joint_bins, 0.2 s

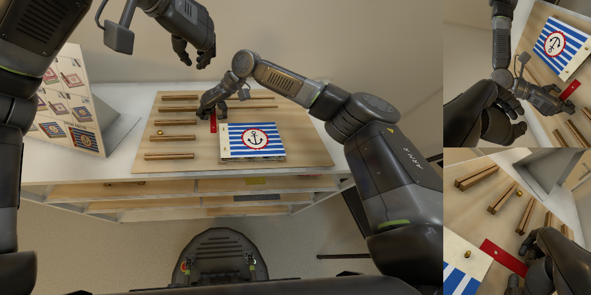R joints 91 21 -80 73 106 -67 -43, 553 4 865, 0 0 -100, 0 100 0, 19, tips 17 23 107, 17 70 108, 6 44 74, -10 40 66, -22 39 60. L joints 105 27 -59 100 83 -86 -29, 519 41 1093, 55 15 -82, -4 99 16, 10, tips 15 -35 124, 21 -59 126, 4 -59 125, -12 -60 122, -28 -62 109. Torso joints 197. Base. Head -3 47. Camera 143 -4 1270, 57 -4 -82, -5 -100 1

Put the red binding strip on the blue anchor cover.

128 128 128 127 128 128 128 49 128 129 128 128 127 128 128 128 128 128 128 128 128 128 128 128 128 128 128 128 128 128 26 128 128 128 128 128 128 128 128 128 128 128 128 128 128 128 128 128 128 128 128 128
